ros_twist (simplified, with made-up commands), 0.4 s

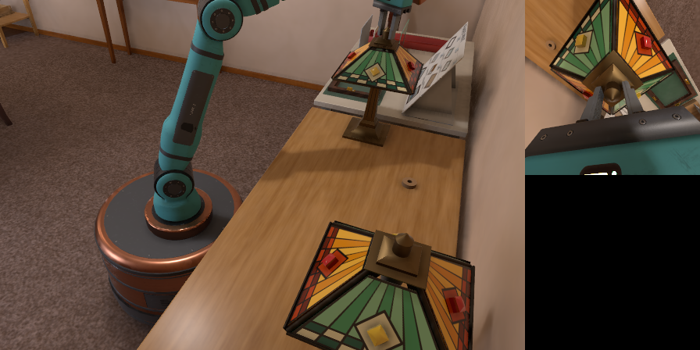R 485 599 375, 1 0 -100, -98 20 -1, 35. Base. Camera 1061 -620 809, -53 58 -62, 74 68 1

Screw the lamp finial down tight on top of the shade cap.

twist: {linear: {x: 0.001, y: 0.001, z: -0.002}, angular: {x: 0.00, y: -0.01, z: 2.07}}
gripper: {position: 0.035}
cmd_vel: {linear: {x: 0.000, y: 0.000}, angular: {z: 0.000}}
